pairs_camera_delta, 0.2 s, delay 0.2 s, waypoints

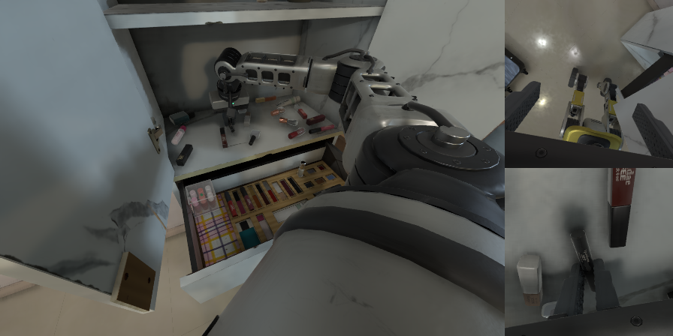R -82 -166 627, -12 43 89, -94 25 -24, 13. L -371 22 41, 1 70 72, 57 -59 57, 110. Base. Head -50 45. Camera 1314, 0 -71 -71

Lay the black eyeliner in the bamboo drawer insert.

R: position x=+26 y=-10 z=-31 rotation rx=-0.6 ry=+4.1 rz=+3.6 grip=-3 | L: position x=+0 y=+0 z=+0 rotation rx=-0.3 ry=-0.2 rz=+0.6 | base forward=+0 left=+0 turn_left=+0.0 | head pan=+0.1 tilt=+0.0
